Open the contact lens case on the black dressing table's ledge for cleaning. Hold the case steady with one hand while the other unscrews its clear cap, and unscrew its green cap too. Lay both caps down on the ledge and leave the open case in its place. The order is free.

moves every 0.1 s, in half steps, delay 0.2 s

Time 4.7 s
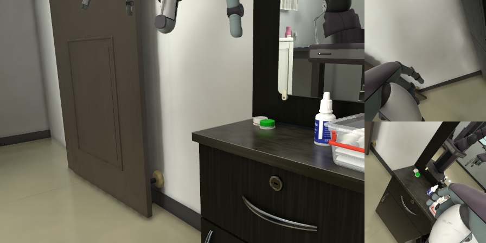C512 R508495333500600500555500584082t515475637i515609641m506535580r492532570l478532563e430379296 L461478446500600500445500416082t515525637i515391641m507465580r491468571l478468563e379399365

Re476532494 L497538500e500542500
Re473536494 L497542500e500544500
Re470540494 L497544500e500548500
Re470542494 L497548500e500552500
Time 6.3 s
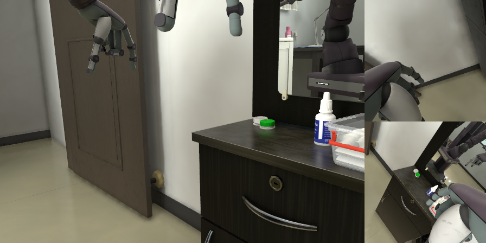C512 R508495333500600500555500584082t515475637i515609641m506535580r492532570l478532563e413405293 L461511446500600500445500416082t515525637i515391641m507465580r491468571l478468563e380431365

Re486552498 L497546500e499552499
R499498499e487552499 L497542500e497552500
Re490550499 L497538500e497548500
Re493542499 L499534499e497542500
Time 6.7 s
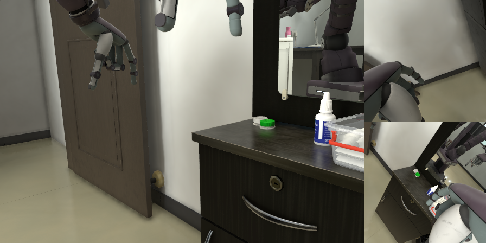C512 R507495333500600500555500584082t515475637i515609641m506535580r492532570l478532563e410414292 L461519446500600500445500416082t515525637i515391641m507465580r491468570l478468563e380440365

Re494534500 L499528499e500534500
R497498500e496526499 L499524499e500528500
Re497520500 L499520499e501522499
R497500500 L497514500e501516499
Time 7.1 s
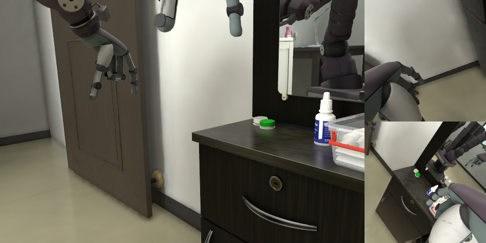C512 R508495333500600500555500584082t515475637i515609641m506535580r492532570l478532563e409421292 L461525446500600500445500416082t515525637i515391641m507465580r491468570l478468563e379447365

L497508500e500510500
L497504500
hold
hold
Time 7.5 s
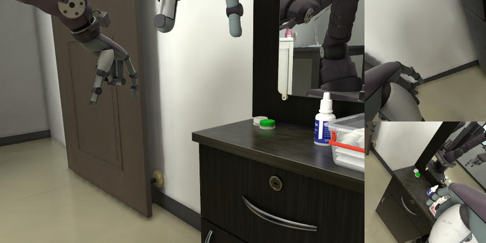C512 R507495333500600500555500584082t515475637i515609641m506535580r492532570l478532563e408424292 L461527446500600500445500416082t515525637i515391641m507465580r491468571l478468563e379450365

hold
R505506524501506501500t500505502i500494500 L508496494498502496500t500495502i500506500
R512514549503510503500t500511502i500488500 L521494486494504492500t500489502i500512500
R522524580505516507500t500511502i500488500 L536490478491508486500t500489502i500512500
R527530598505522507500t500513501i500488500 L544490475488510484500t500487501i500512500
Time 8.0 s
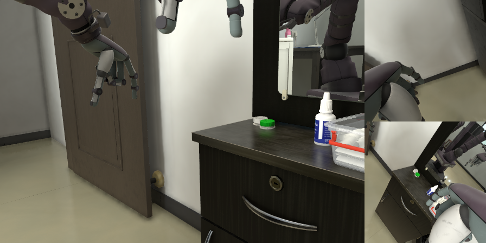C512 R508496336499600501557500582074t515480639i515603641m506535580r492532570l478532563e409424293 L463527445501600499444500417074t515520639i515397641m507465580r491468570l478468563e379450365

R531532609507526507500t500512500i500488500 L548488474488510481500t500488500i500512500
R531532612507526507500t500511500i500488500 L551488473486512479500t500489500i500512500
R531532609510526507500t500509500i500488500 L551490471486512479500t500491500i500512500
R531532606510526507500t500512500i500488500 L550492472485512481500t500488500i500512500
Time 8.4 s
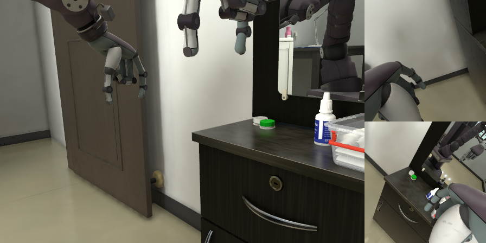C512 R513501352495600504567501575050t515496640i515587641m506535580r492532570l478532563e418425296 L471526440511599492440500420049t515504640i515413641m507465580r491468570l478468563e378449369

R532532602510526507500t500512500i500488500 L547494472485512481500t500488500i500512500
R530532598510526507500i500489500 L548494474483510480500i500512500
R529532593510528507500t500506500i500495500 L545496474482510481500t500494500i500505500
R530530589512528505500t500504500i500496500 L545496474482512481500i500504500
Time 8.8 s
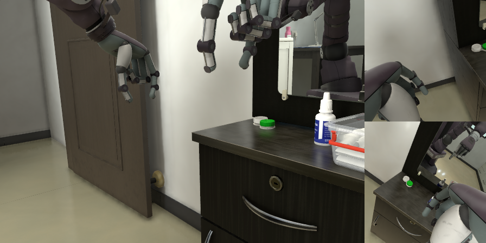C512 R518506367491599509575501566031t515508640i515574641m506535580r492532570l478532563e426427299 L478525436519597484435500424031t515492640i515426641m507465580r491468570l478468563e378449373

R528530585510528504500t500504500 L543496474484512482500t500496500
R529530581510526504500t501507499i501485496m500500498r500501499l500500499 L543498477484512482500t500500499i500508498r500500499l500500499
R528530577510526504500t500499500i500499500m500500499r500501500l500499500 L540500477484512482500t501481496i502525491m500499497r500500497l500500497
R526528572512526505500t500508498i500493498l500500499 L539502478482512481500t500497499i500503499m500499500r501500500l500501500
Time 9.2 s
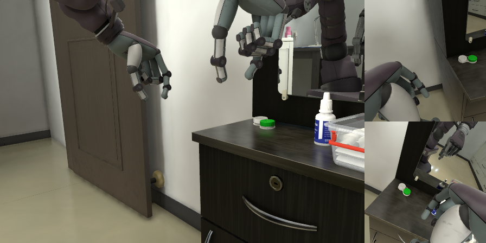C512 R523512383490598516585500552020t515515640i515566640m506535580r492532570l478532563e437432304 L487524431528592473430500428022t515486640i515433640m507465580r491468570l478468563e377450382

R526528567512528505500t499499500i499508502m500500501r500500501l500500501 L537502477482510481500t500501501i500492503m500500501r500500501l500500501
R526526564513528504500 L537502477481510483500i499484505
R526526561511528502500t500496501 L536502478482510484500
R525526558511526502500 L534504480482512484500t500501500
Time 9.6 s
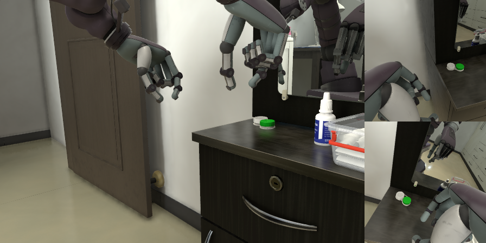C512 R527516394489597523591501541017t515518639i515565640m506535580r492533570l478532563e443435309 L494525427534587464426500432017t515482639i515436640m507465580r491468570l478469562e377452387

R524526554511526502500l500500499e529522540 L534504480482512484500
R524526548511526502500 L532508480479512484500
R523524543513528501500 L530508482481510485500
R523524540513528501500 L528508485481510485500
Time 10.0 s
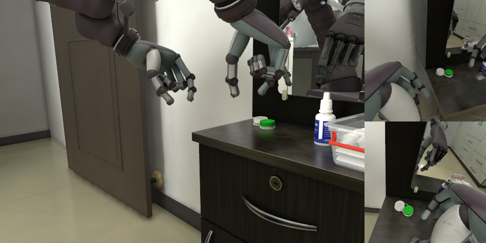C512 R532521404492595531597500525022t515515640i515569641m506535580r492532570l478532562e449439317 L501526423538579452421500438020t515484640i515432640m507465580r491468570l478468563e378459397

R523522537513528501500 L523506486484508488500
R521524533513526501500 L516504488488508489500
R521520527511526499500 L510502492493504493500
R520520523511524499500
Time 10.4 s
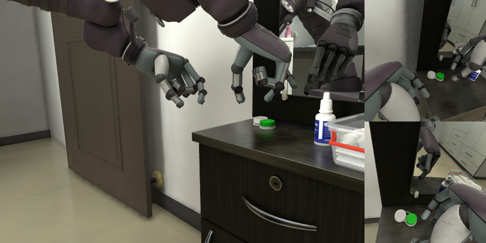C512 R537525411496593538599500510022t515515640i515569641m506535580r492532570l478532562e451442323 L505527420541571443418500442020t515484640i515432640m507465580r491468570l478468563e380465403

R516514518508520500500
R512512514508516500500
hold
R502502504503506500500
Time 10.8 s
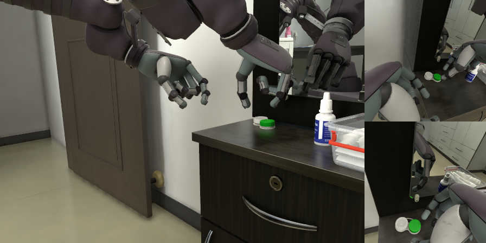C512 R540528415500591542600500499022t515515640i515569641m506535580r492532570l478532562e452443327 L506527419541570441418500443020t515484640i515432640m507465580r491468570l478468563e380466404

hold
hold
hold
hold
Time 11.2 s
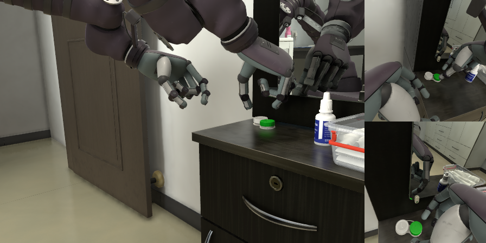C512 R541529415502590544600500496022t515515640i515569641m506535580r492532570l478532562e452444329 L506527419541569441418500443020t515484640i515432640m507465580r491468570l478468563e380466404

hold
R497496497 L496496499
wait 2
R497496500
hold
R497496500
hold
R499498499
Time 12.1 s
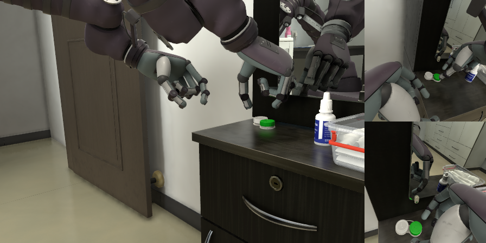C512 R540528415502590544600500496022t515515640i515569641m506535580r492532570l478532562e452444328 L506527419541569441418500443020t515484640i515432640m507465580r491468570l478468563e379465404

R504502504
R512508508
R516514512500500497500
R518516513
R513522509
R507528507500500497500
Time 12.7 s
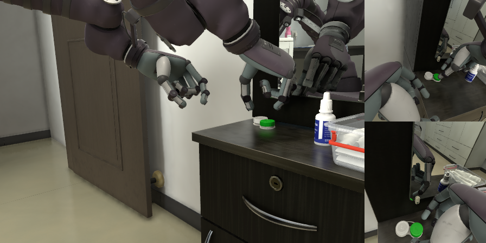C512 R542530416502590544600500496022t515515640i515569641m506535580r492532570l478532562e453446331 L506527419541570441418500443020t515484640i515432640m507465580r491468570l478468563e379465404

R504530501
R499530501
hold
R499508499
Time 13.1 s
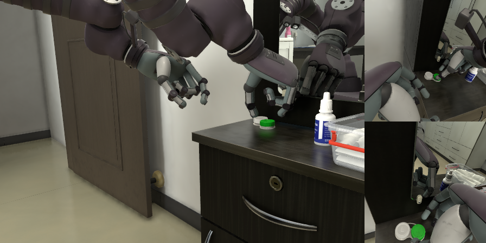C512 R544535418503590543600499496022t515515640i515569641m506535580r492532570l478532562e455448333 L506527419541570441418500443020t515484640i515432640m507465580r491468570l478468563e379465404

hold
R499500499
hold
hold
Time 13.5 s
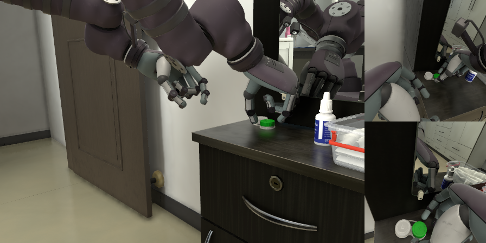C512 R544537418503590544600498496022t515515640i515569641m506535580r492532570l478532562e455448333 L506527419541570441418500443020t515484640i515432640m507465580r491468570l478468563e379465404

hold
R499500501
R499502501
R499504501
hold
R497504500
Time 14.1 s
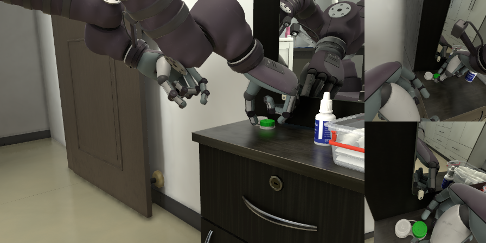C512 R544538418503590544600498496022t515515640i515569641m506535580r492532570l478532562e455449334 L506527419541570441418500443020t515484640i515432640m507465580r491468570l478468563e379465404

R497504500
R497506500
R499504499
R499504499
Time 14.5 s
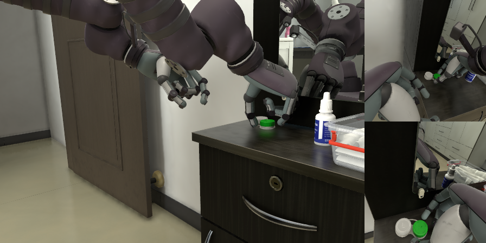C512 R544538418503590544600498496022t515515640i515569641m506535580r492532570l478532562e456449334 L506527419541570441418500443020t515484640i515432640m507465580r491468570l478468563e379465404

R499506499
R497498500
hold
Rt498500500
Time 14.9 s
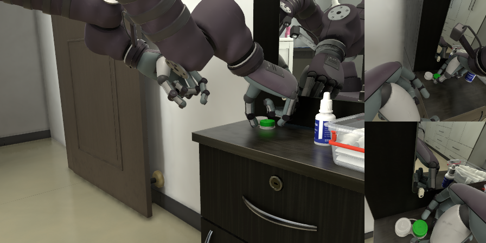C512 R544539418503590544600498496022t516515640i515569641m506535580r492532570l478532562e456449334 L506527419541570441418500443020t515484640i515432640m507465580r491468570l478468563e379465404

hold
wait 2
R500498500501498499500t499505500i500495500
R501496499
Rt500505500i500495500
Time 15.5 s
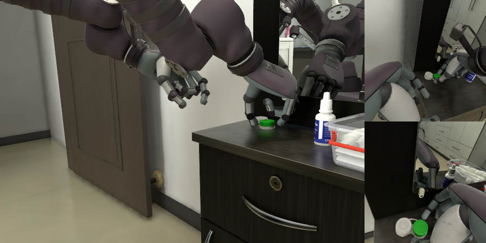C512 R544539418503590544600498496021t515516640i515569641m506535580r492532570l478532562e456449334 L506527419541569441418500443020t515484640i515432640m507465580r491468570l478468563e379465404

Rt500504500i500495500
Rt500501500i500499500
Rt500504499i501495498m500500499r500500499
Rt500509498i501491497m500500496r500500496l500501497
